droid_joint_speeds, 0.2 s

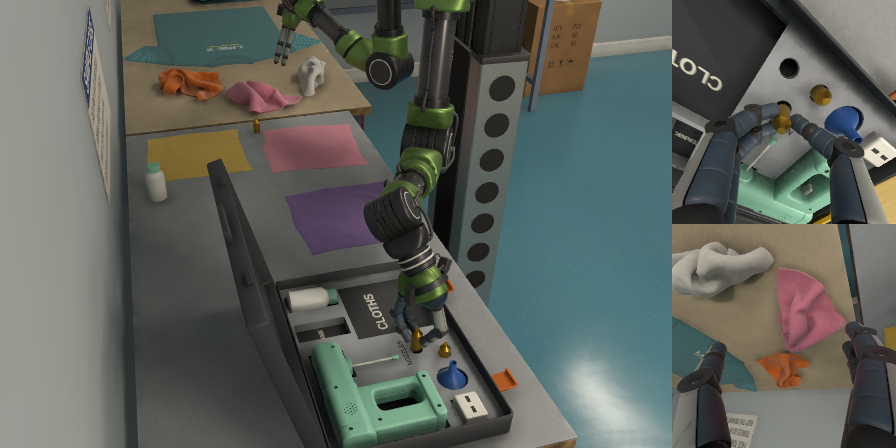R joints 48 -12 134 -38 -81 -120, 278 -548 185, 18 -29 -94, 36 91 -21, 126, tips 0 -75 146, 12 74 147, -12 74 147. L joints 61 3 101 -35 -85 -119, 232 627 58, 0 0 -100, -57 82 0, 10, tips 0 14 145, 12 -13 146, -12 -13 146. Torso joints 668. Base. Camera 563 1454 884, -18 -81 -56, -98 22 0

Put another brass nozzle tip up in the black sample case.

[0.00, 0.00, 0.00, 0.00, 0.00, 0.00, 0.00, 0.000, 0.000, 0.000, 0.000, 0.000, 0.000, 0.000, 0.000, 0.000, 0.00, -0.01, -0.05, 0.00, 0.05, 0.04, 1.00, 0.000, 0.000, 0.000, 0.000, 0.000, 0.000, 0.000, 0.000, 0.000, 0.000, 0.000, 0.000, 0.00]
